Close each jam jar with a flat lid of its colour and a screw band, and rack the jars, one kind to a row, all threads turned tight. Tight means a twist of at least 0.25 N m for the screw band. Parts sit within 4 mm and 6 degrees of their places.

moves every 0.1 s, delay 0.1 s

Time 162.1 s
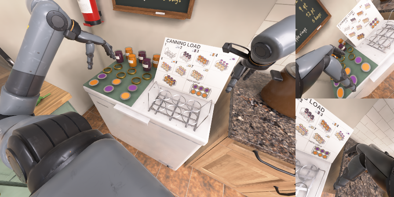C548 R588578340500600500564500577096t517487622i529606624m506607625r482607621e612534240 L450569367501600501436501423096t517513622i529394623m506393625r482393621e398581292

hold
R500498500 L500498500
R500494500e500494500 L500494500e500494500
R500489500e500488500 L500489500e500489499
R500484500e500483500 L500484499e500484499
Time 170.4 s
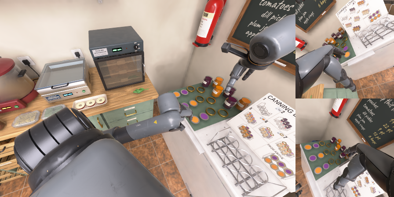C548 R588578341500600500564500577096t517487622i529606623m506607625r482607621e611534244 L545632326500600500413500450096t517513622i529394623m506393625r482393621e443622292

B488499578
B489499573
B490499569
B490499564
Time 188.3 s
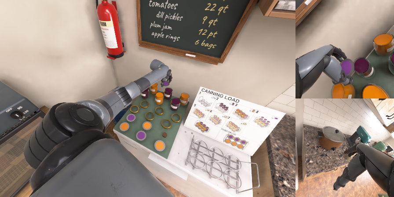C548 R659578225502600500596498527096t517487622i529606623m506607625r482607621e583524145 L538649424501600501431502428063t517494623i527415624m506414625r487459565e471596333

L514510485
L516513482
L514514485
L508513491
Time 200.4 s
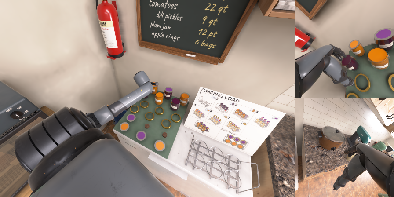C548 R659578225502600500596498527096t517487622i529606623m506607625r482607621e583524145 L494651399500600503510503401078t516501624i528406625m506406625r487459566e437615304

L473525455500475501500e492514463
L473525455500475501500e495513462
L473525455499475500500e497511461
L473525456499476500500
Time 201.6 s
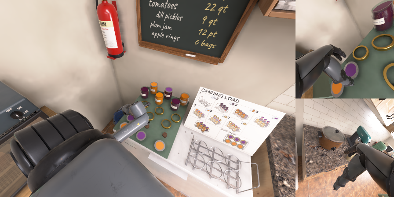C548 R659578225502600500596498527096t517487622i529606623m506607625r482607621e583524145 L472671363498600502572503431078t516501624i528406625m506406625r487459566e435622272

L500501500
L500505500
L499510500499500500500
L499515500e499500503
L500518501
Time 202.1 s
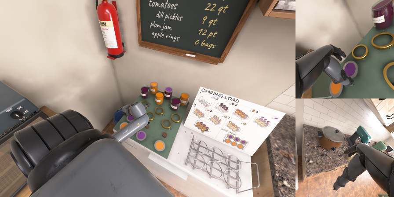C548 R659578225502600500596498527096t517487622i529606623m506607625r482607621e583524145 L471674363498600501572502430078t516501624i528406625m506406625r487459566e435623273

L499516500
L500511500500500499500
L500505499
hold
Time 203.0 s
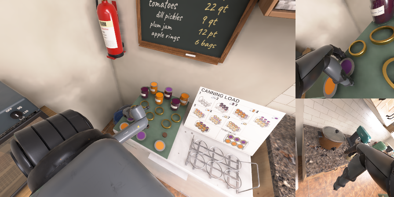C548 R659577225502600500596498527096t517487622i529606623m506607625r482607621e583524145 L471680363499600501572502431074t517499624i528409625m506408625r487459566e435623273

Lt500497500i500505500m500505500
Lt500497500i500505500m500505500
Lt500497500i500505500m500505500
Lt500497500i500505500m500505500
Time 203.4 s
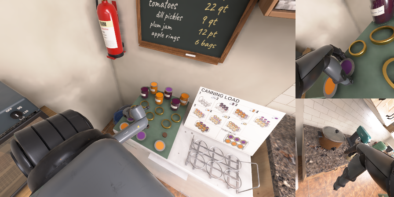C548 R659577225502600500596498527096t517487622i529606623m506607625r482607621e583524145 L471680363499600501572502431065t517496624i527415625m506414625r487459566e435623273

Lt500502500i500501500m500501500
Lt500499500
Lr500500499
Lm500501500r500500498
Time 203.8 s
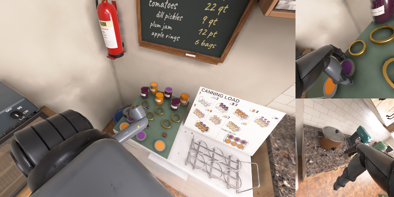C548 R659577225502600500596498527096t517487622i529606623m506607625r482607621e583524145 L471680363499600501572502431064t517496624i527416625m506416625r487459565e435623273

hold
hold
L500494501
L500486503499501500500
L503480511500507500500i500501500
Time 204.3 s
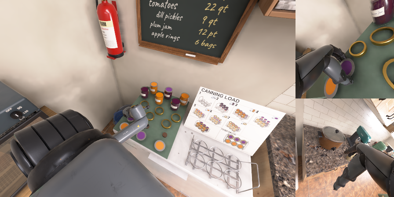C548 R659577225502600500596498527096t517487622i529606623m506607625r482607621e583524145 L471677363499600501572501430064t517496624i527416625m506416625r487459564e435623273

L506476521500513500500
L508474532500518500500
L509475539500522500500e487489530
L510476541500525500500
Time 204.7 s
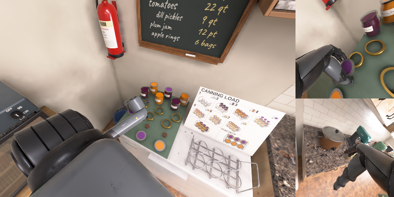C548 R659578225502600501596498527096t517487622i529606623m506607625r482607621e583524145 L475667376499600501551502414064t517496624i527416625m506416625r487459564e431620283

L510476542500525499500
L510477542500525499500
L510478542500525499500
L510478542500526499500
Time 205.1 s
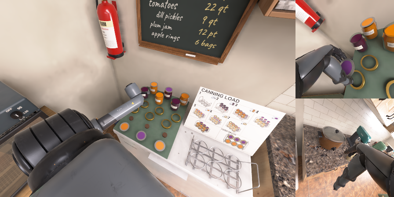C548 R659578225502600500596498527096t517487622i529606623m506607625r482607621e583524145 L479657394499600501515501401064t517496624i527416625m506416625r487459564e427613297

L510479542500526500500
L510480544500526500500
L511483544500526499500
L510489541500524499500
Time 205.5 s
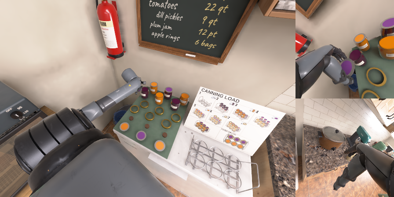C548 R659578225502600500596498527096t517487622i529606623m506607625r482607621e583524145 L484648413500600501475501403064t517496624i527416625m506416625r487460564e428604313

L509495536500521499500
L505504524500514499500
L502510512501507499500
L500509503
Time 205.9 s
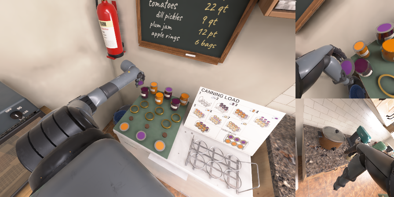C548 R659578225502600500596498527096t517487622i529606623m506607625r482607621e582524145 L487649424500600501454501411064t517496624i527416625m506416625r487459564e434598322

hold
hold
hold
L506504498
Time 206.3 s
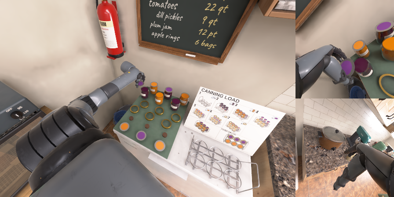C548 R659578225502600500596498527096t517487622i529606623m506607625r482607621e583524145 L487649424501600501454502411064t517496624i527416625m506416625r487460564e434599322

L512507495
L518511492
L521513490
L516514492
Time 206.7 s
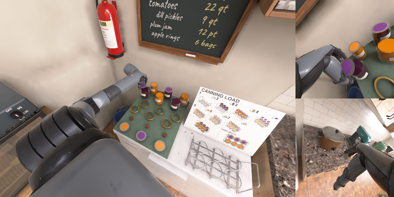C548 R659578225502600500596498527096t517487622i529606623m506607625r482607621e583524145 L494654421501600501454502411064t517496624i527416625m506416625r487460564e437602321

L510514495
L504512498
L501509499
hold
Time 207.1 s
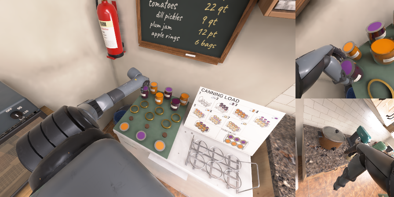C548 R659578225502600500596498527096t517487622i529606623m506607625r482607621e583524145 L496659420501600501454502411064t517496624i527416625m506416625r487460564e439604320

Lt500498500
L500500500
hold
hold
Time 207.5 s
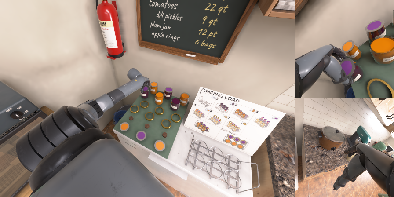C548 R659578225502600500596498527096t517487622i529606623m506607625r482607621e583524145 L496659420501600501454502411064t517496624i527416625m506416625r487460564e439604320

Lt500499500
Lt500501500i500499500m500499500
Lt500502500i500498500m500498500
Lt500502500i500497500m500497500
Lt500503500i500497500m500497500
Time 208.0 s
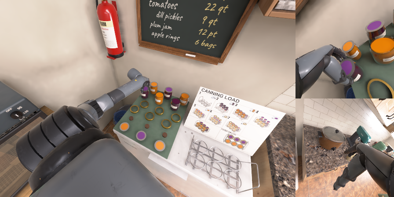C548 R659578225502600500596498527096t517487622i529606623m506607625r482607621e583524145 L496659420501600501454502411067t517498624i527414625m506414625r487460564e439604320

Lt500503500i501493500m500493500r500500501
Lt500501500r500500502
Li500496500
L500499500
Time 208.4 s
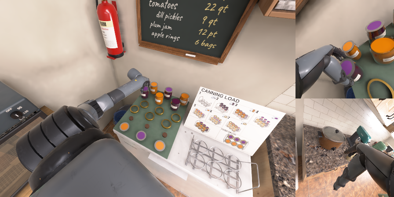C548 R659578225502600500596498527096t517487622i529606623m506607625r482607621e583524145 L496659420501600501454502411076t516500624i528408625m506408625r487460566e439604320

L500492500
L499485498
L493482486500499500500e480496492
L486483472500498500500t500501500i500499500m500498500
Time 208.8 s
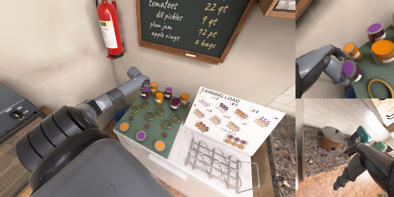C548 R659578225502600500596498527096t517487622i529606623m506607625r482607621e582524145 L495654417501600502455502411076t516500624i528407625m506407625r487459566e435603319

L480492459500496500500
L477503451500495500500i500499500
L476511448500496500500
L476514449500496500500
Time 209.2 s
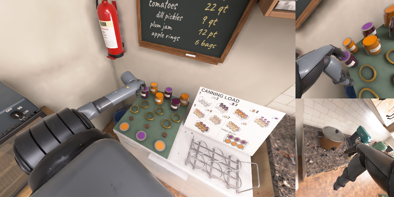C548 R659578225502600500596498527096t517487622i529606623m506607625r482607621e583524145 L486654398500600503460503408078t516501624i528407625m506406625r487459566e421605303

L476516450499495500500
L477517450499495500500
L477518450500496499500
L476518449500496500500
